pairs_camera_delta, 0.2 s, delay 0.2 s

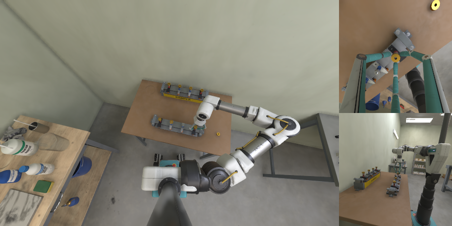R 202 111 967, 1 42 91, 4 91 -42, 32, tips 0 -22 199, 20 11 200, -20 12 200. Base. Camera 1031, 0 -41 -91

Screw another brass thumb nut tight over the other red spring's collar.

position x=+1 y=+0 z=+0 rotation rx=-0.4 ry=-26.0 rz=-57.1 grip=+1 thumb thumb_x=+0 thumb_y=+0 thumb_z=+0 index index_x=+0 index_y=+0 index_z=+0 middle middle_x=+0 middle_y=+0 middle_z=+0 | base forward=+0 left=+0 turn_left=+0.0
